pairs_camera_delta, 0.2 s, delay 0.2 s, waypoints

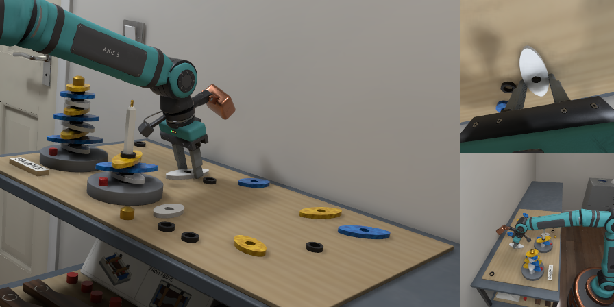R -91 36 1507, 14 88 46, -69 -24 68, 44. Base. Camera 417, 11 -97 -23

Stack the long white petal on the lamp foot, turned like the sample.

position x=-2 y=-36 z=-20 rotation rx=-0.7 ry=+5.0 rz=+1.3 grip=-10 | base forward=+0 left=+0 turn_left=+0.0
